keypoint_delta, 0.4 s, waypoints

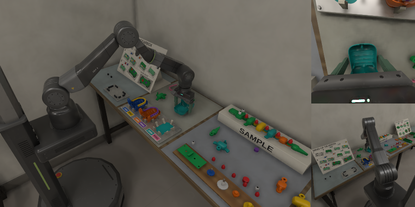R 149 788 991, -1 100 0, -73 0 68, 91. Base. Camera 815, -1 61 80, 100 1 0

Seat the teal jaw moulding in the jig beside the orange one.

R500500499486500516515500489 B500500500
